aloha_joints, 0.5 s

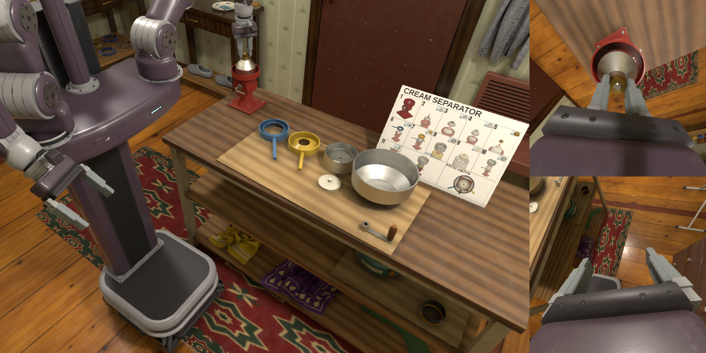R joints 58 -13 57 138 104 43 -4, 268 -252 310, 64 24 -73, 35 -94 0, 94. L joints 97 53 17 60 0 50 43, -7 694 257, 0 1 -100, -63 -78 -1, 29. Torso joints 829. Base. Camera 901 -514 933, -41 61 -68, 83 56 1
[1.700, 0.926, 0.289, 1.056, 0.001, 0.868, 0.757, 0.31, 1.017, -0.223, 1.001, 2.403, 1.813, 0.758, -0.069, 1.00, 0.829, 0.000, 0.000, 0.000]

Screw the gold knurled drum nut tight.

[1.700, 0.924, 0.291, 1.059, 0.002, 0.864, 0.800, 0.43, 1.018, -0.222, 1.001, 2.403, 1.813, 0.758, -0.069, 1.00, 0.829, 0.000, 0.000, 0.000]
